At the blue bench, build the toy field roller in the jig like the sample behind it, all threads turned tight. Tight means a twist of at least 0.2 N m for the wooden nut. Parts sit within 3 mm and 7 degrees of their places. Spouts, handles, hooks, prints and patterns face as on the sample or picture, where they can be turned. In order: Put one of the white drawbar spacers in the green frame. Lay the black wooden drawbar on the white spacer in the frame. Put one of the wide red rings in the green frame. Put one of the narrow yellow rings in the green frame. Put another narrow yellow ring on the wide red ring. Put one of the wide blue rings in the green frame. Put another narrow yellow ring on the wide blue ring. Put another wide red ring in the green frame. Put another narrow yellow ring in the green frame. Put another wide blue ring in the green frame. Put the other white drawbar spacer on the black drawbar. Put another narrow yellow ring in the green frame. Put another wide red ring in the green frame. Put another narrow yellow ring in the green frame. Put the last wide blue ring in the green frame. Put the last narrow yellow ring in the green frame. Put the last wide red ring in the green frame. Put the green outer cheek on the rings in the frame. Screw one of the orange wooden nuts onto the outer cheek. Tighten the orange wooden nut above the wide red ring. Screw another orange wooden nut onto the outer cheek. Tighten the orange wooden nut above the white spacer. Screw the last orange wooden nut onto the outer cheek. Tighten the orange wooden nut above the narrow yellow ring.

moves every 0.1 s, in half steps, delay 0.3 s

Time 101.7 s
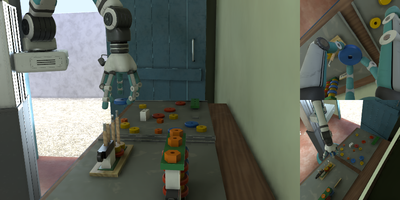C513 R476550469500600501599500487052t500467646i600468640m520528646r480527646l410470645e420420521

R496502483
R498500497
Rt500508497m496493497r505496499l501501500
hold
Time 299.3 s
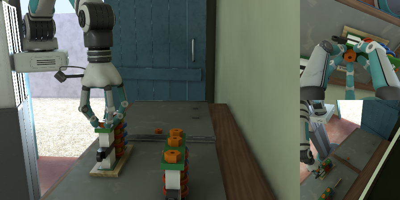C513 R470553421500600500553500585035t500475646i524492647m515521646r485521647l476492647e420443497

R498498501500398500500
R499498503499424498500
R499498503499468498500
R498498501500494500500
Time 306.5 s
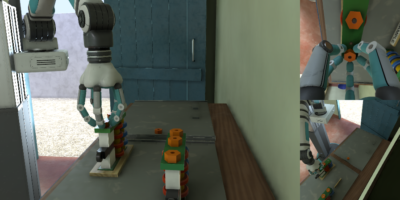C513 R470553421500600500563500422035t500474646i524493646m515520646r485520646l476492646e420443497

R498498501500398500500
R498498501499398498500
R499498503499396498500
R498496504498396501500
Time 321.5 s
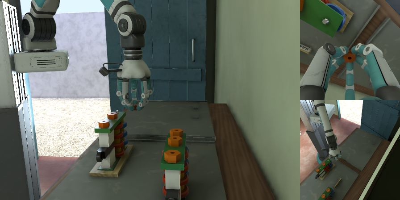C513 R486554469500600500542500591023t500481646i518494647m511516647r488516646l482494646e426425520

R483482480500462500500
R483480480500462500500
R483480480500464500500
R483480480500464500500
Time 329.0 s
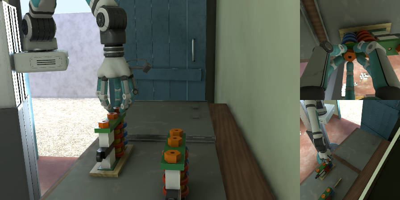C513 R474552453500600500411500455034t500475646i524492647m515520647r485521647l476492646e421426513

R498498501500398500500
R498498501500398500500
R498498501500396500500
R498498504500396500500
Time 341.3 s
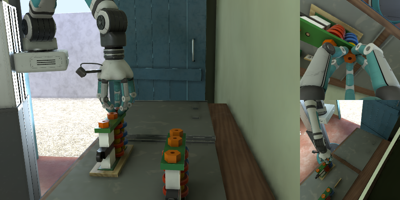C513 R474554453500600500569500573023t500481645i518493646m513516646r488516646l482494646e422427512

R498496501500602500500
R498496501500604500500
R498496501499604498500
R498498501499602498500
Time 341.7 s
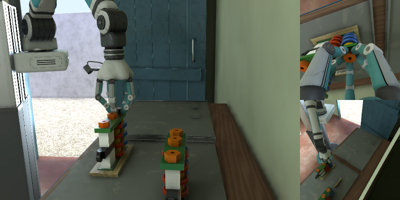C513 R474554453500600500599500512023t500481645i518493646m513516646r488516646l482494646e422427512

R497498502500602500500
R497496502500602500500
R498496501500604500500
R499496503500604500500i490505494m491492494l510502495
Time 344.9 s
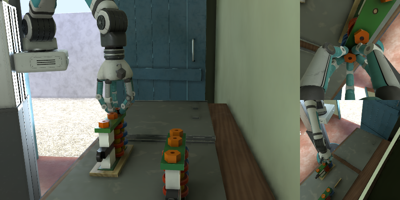C513 R474554453500600500420500560027t500480646i520493646m514517647r487517647l481493646e422427512

R498494501500414500500i502499500
R498494501500400500500
R498494501500398500500t500498500i502500500r499501500l498499500
R497496502500396500500t500498501m500501500l498500501
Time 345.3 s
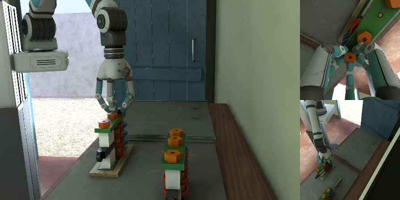C513 R474553453500600500406500533030t500478646i521493646m515519647r486519646l479493646e421426513

R497496502500396500500i502500501
R498496501500398500500r499501501
R499496503500398500500r500501500l499500500
R499498503500398500500r500501500
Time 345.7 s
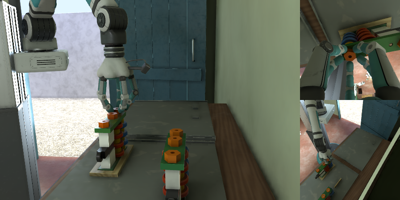C513 R474552453500600500410500456034t500475646i523493646m515520647r485520646l477492646e421426513

R498498501500398500500
R498498501500396500500
R497498502500396500500
R497498502500398500500
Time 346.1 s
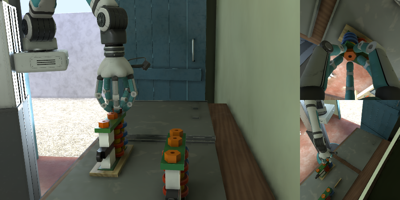C513 R474552453500600500458500409035t500475647i524492647m515521647r485521647l476492647e421426513

R498498501500398500500
R498498501500398500500
R499498503500398500500
R499498503500398500500
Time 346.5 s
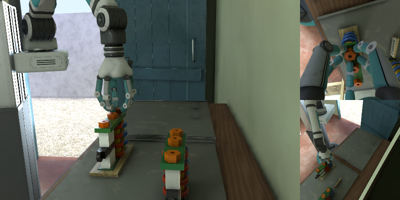C513 R474552453500600500535500406035t500475647i524492647m515521647r485521647l476492647e421426513

R498498501500396500500
R497498502500396500500
R497498502500398500500
R498498501500398500500
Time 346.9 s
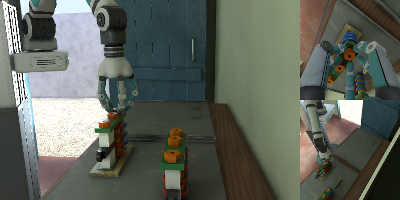C513 R474552453500600500591500459035t500475647i524492647m515521647r485521647l476492647e421426513

R498498501500398500500
R499498503500398500500
R499496503500396500500
R498496501500396500500
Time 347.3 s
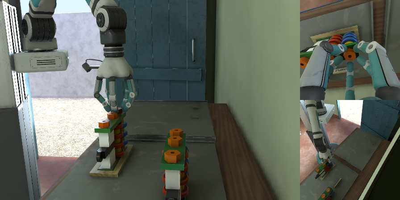C513 R474552453500600500593500536035t500475647i524492647m515521647r485521647l476492647e421426513

R498498501499398498500
R497500502499398498500
R497498502500398500500
R498496501500398500500
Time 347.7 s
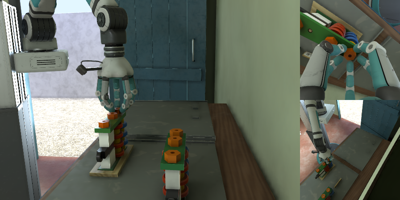C513 R474552453500600501540500592035t500475647i524492647m515521647r485521647l476492647e421426513

R499498503500424500500
R499498503500466500500
hold
hold
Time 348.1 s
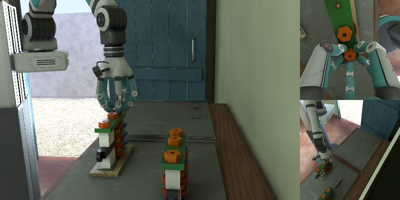C513 R474552453500600500463500593035t500475647i524492647m515521647r485521647l476492647e421426513

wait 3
R496500500
hold
R498498501
hold
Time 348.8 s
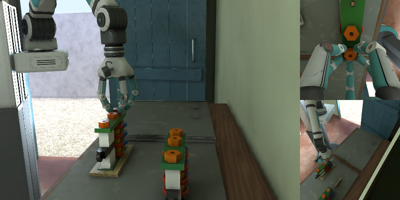C513 R474552453500600501450499586035t500475647i524492647m515521647r485521647l476492647e421426513

hold
R498504501t500502500i498500500m498498500r501498500l502501500
R498508501t500505500i495501500m497496500r503496500l505501500
R498506501t500505500m497496500
R499500503499502498500t500505500i495502500m497495500r503496500l505502500
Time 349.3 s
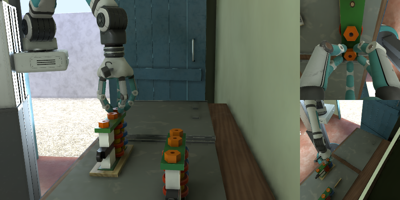C513 R474552453500600501450499586035t500475647i524492647m515521647r485521647l476492647e421427513

R498498504499508498500t500501500i495502500m497496500r503496500l505502500
R497498502500520500500t500503498i495502498m497496498r502496498l504502498
R498498501500554500500t500507496i491503495m494493495r504493496l508502495
R498498501500586500500m495494495
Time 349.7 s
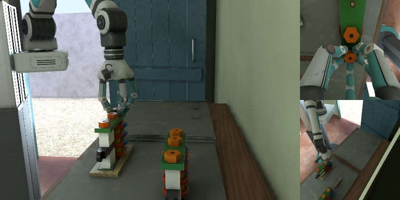C513 R474554453500600500450500587026t500479647i520493647m513517647r488517647l480493647e421427512

R499498503500600500500l509501495
R499496503500602500500t500508496i491503495m494493495r505493495l510501495
R498496501500602500500t500509495i490503494m493492494r505492494l511502494
R498496501500604500500t500509496
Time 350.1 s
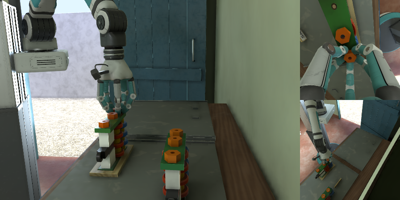C513 R474554453500600500497500600023t500479646i519494647m512515646r489516646l481494646e421427512

R499496503500604500500t500508496l511501494
R499496503500602500500
R498496501500602500500
R498496501500604500500
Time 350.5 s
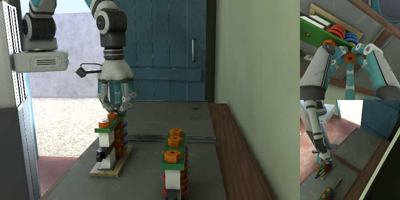C513 R474554453500600500562500579023t500480646i518494646m511515646r489516645l481495646e421427512

R499496503500604500500
R499496503499602498500
R498496501499602498500
R498496501502604499500t500507497i492502496m495494497r503493497l510499496
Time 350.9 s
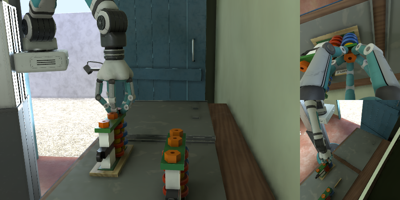C513 R474554453499600500600501502023t500480646i518494646m511515646r489516645l481494646e422427512

R498496501502604499500t500510495i490502495m493493495r504492496l511499495
R499496503499604498500r503492497l509499496
R500500504499606498500t500514494i486500494r502493497l505500498
R502502503500606500500i484500493m485489492r502497498l503504498
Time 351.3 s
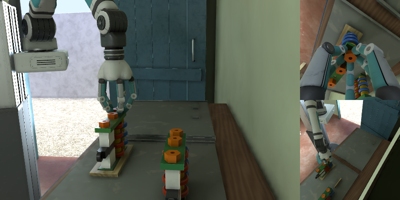C513 R474554453500600500578500438026t500476648i520494646m512516646r490516645l482494645e422427512

R500500500500604500500i490502495r507497497l505506497
R497498499499604498500t500504498i491506495m490491494r510493495
R497498499499604498500i492507495r510493494l507505496
R497498499499604498500
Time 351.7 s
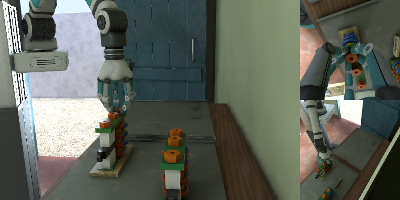C513 R474554453499600500501500400023t500484645i516491645m514516646r485514646l485492644e422427512

R497500499500604500500
R497500499500602500500r509493495
R497498499499602498500m489492494l508504495
R497498499499604498500
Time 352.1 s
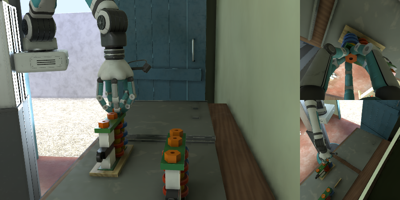C513 R474554453500600500437500423022t500484645i516492645m515515646r486514645l485493644e422427513

R498498501500604500500
R498498501500602500500
R497498502500602500500
R498498504500576500500m488492493r510492494
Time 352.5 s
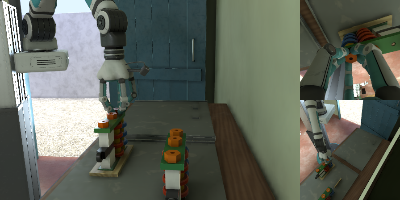C513 R474554453500600500400500490022t500484645i516492645m515515646r485514646l485492644e422427512

R498498504500534500500
hold
hold
Rt500502499i494504497m492494496r507495496l505503497
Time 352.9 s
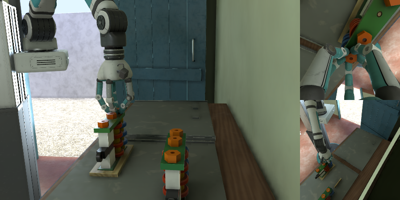C513 R474554453500600500419500559022t500484645i516492645m515515646r486514646l485492644e422427512

Rt500501500i498501499m497498499r502498499l502501499
Rt500499500i501500500m500501500r500501500l499500500
Rm500501500r500501500
Rt500499500m500501500r500501500l499500500
Rt500499500i501500500m500501500r499501500l499500500
Rt500497500i503499500m502503500r498503500l497499500
Rt500490500i508499500m503508500r497507500l490498501
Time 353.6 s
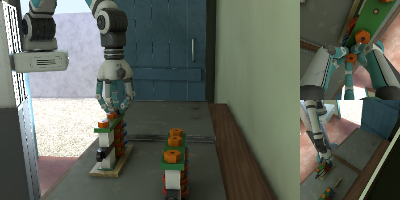C513 R474554453500600500420500560025t500482645i518491646m516516647r485515646l484492644e422427512

R498496501500496500500t500490500i508500500m503509499r498507500l490499501
R498494501500486500500t500493501i508500501m501506500l493500502
R500494500499452498500i508500502m499502500r500503501l496501501
R498494501499416498500i507499502
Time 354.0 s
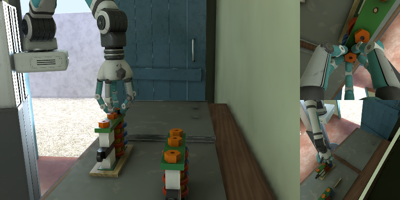C513 R474554453500600500420499560036t500476645i521491645m518520647r483519646l479490645e422427512

R498494501500400500500
R498496501500396500500i505497501m499499500
R498496501500396500500i500499500r501500500
R498496501500398500500i498500500
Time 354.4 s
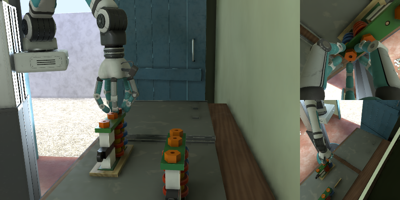C513 R474553453500600500402500518043t500471646i528492646m518524646r482523647l473491646e421426513

R498496501500398500500i497501500
R497496502500398500500
R497498502500398500500
R498498501500398500500
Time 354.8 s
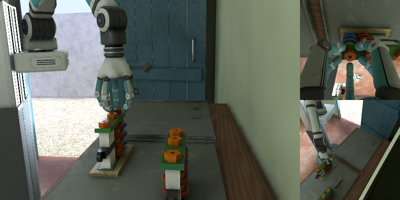C513 R474552453500600500418500443042t500471646i529491647m517523646r483523647l473491646e421426513

R498498501500396500500
R499498503500396500500
R499498503500398500500
R498498501500398500500
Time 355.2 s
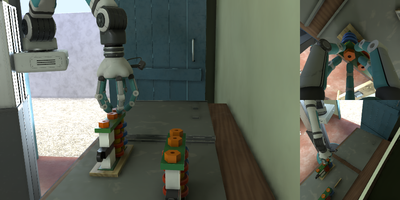C513 R474552453500600500483500401042t500471646i528491647m517523646r483523647l473491646e421426513

R498498501500398500500
R497498502500398500500
R497498502500396500500
R498498501500396500500
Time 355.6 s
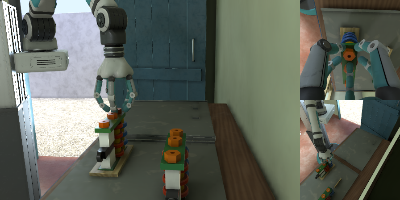C513 R474552453500600500558500419041t500471646i528491647m517523646r483523647l473491646e421426513

R499498503500408500500
R499498503500446500500
hold
hold
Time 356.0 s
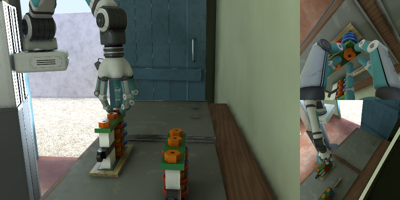C513 R474552453500600501599500483041t500471646i528491647m517523646r483523647l473491646e421426513

R497498502498498501500i499500500
R497504502500486500500t500503500i496501500m498497500r502497500l503501500
R498510501499476498500t500507500i493502500m496495500r504494500l506502500
R497508499499482498500t500509500i490503500m495492500r506492500l508503501
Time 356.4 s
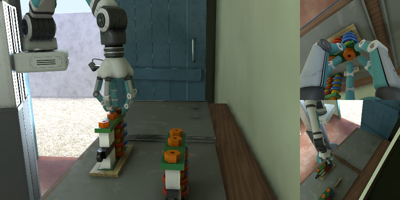C513 R474552453500600500600500499041t500471646i528491647m517523646r483523647l473491646e421426513

Rt500505500i494502500m497496500r503496500l504502501
Rt500504500i494502500m497496500r503496500l503501501
Rt500502499i496501498m498497498r503497498l503501498
Rt500507496i488504493m494491494r507490493l511503494
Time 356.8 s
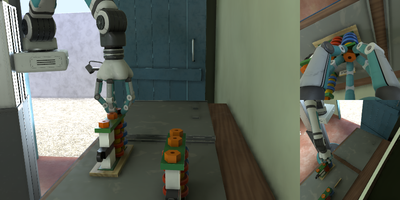C513 R474554453500600500599500511026t500479647i520494647m513517647r488517647l480494647e421427512

R498502501500508500500t500513493i481506488m489485489r512484488l518506489
R498500501500544500500t500514492i478507487m489484489r513483488l519506488
R498500501500584500500i479507488
R498502501498602501500t500508496i486505493m493489494r508488493l512503494
R498502501498606501500t500509496i485506492m492488493r508488492l513503493
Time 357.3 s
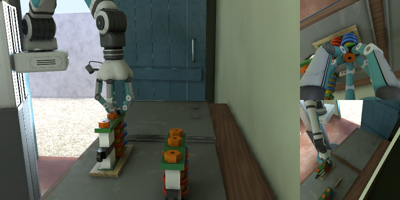C513 R474554453500600501600500504022t500481646i519494646m511516645r489515646l482495645e421427512

R499502503499606498500t500511495i483508491m491487492r509486491l515503492
R498502501499604498500t500512493i482511489m490485490r510484489l517504490
R498502501500604500500t500513493i482512488m489484489r511483488l518505489
R499502503500606500500
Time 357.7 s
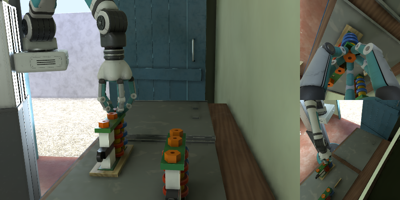C513 R474554453500600500575500434022t500481646i517491646m511516646r489515646l482495645e422427512

R499502503500606500500
R498502501500606500500
R498502501500606500500i483513489r510483489l518503490
R498502501500602500500
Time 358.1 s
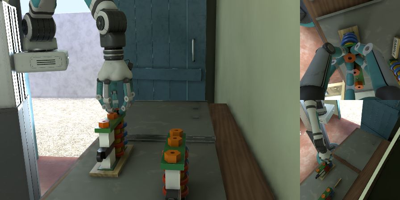C513 R474554453500600500504500400022t500481645i517492646m511516645r490515646l482495645e422427512

R498502501500588500500i484516488r508481489l518501490
R498502501500572500500
R498502501500558500500i485520488m485486489r505479489l518497491
R498502501500546500500i486522488m484488489r503478489l519493491
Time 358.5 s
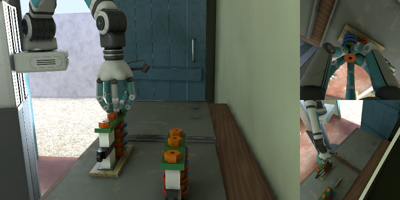C513 R474554453500600500440500420022t500481645i517490646m513515646r492516645l483496645e422427512

R498502504500534500500i484513490m485491491r501478490l521492490
R498502504500524500500i483506490m485492491l522490489
R498502504501514502500i483505490m484493492r500479490l522489489
hold
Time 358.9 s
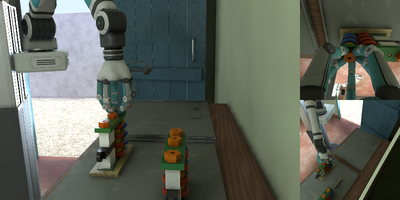C513 R474554452500600500411500454020t500481646i518500645m513511644r494516645l481500645e421427512

Rt500514492m486494492r499479490l523489489
hold
R499502506498504501500
R500502504498516501500i483506490m487494493l523489488
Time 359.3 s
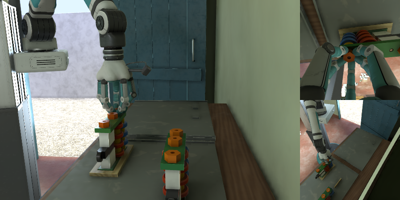C513 R474554452500600501407500464019t500480646i518498645m511512644r493515645l481499645e421427512

R500502504500528500500
R499502506500522500500i483505489m487495493r500481490
hold
Rt501516491m488495494r499481491
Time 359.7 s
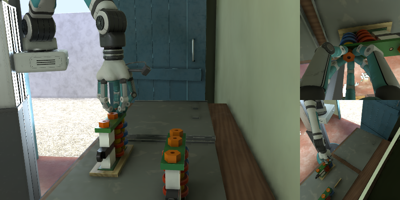C513 R474554452500600500404500471020t500479646i518497646m510512644r492514645l481498645e421427512

hold
R500504504500504500500
R500504504500516500500
R499502506501526502500t501517491i482506490m489496494
R499502506501520502500
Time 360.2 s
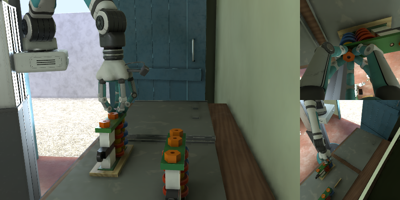C513 R474554452500600500403500476020t500478646i518496645m509513644r492513645l481498645e421427512

hold
R500504504
Rt501517491i481506489m489496495r498482492l523489488
R500504504500502500500t500513493i486505492m493496496r503489494l518495491
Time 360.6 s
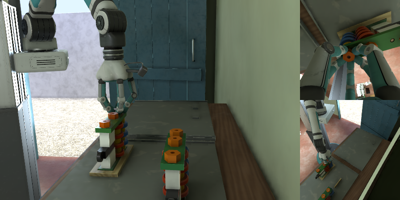C513 R474554452500600500401500488020t500478646i518495646m510513644r492513645l481498645e421427512

R500502504t500505498i495502498m497499499r500495498l506498498
Rt500499500i501500500m500501500r499500500l500499500
R499502506500500500500r499500500l499499500
R499500506t500499500m500501500r499500500
Rt500499500i501500500r499500500l499498500
R499498503t500497500i502499500m501502500r497501500l498497500
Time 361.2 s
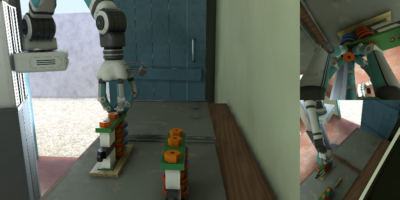C513 R474554452500600500401500488023t500477646i520495646m511515645r492515645l479499645e421427512

R499496503t500492500i508497500m505507500r492507500l493494500
R499490503t500489500i513494500m509512501r488512500l489492501
R499476503t500489500i513495500m509513501r485516500l488493501
R497462502t500489500i512495500m508512501r490512501l489495501
R492444503t500489500i510496500m507510501r493509501l489496500
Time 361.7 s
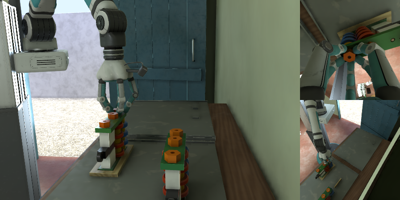C513 R474554453500600500401500488030t500473646i523494646m513517645r489518645l477496645e421427512

R483432504t500489500i510496501m507510501r495508501l489496500
R461442506t500489500i511496500m507510500r495508500l489496500
R440458510t500491500i510497500m506509500r495508500l490496500
R429468512t500495500i507498500
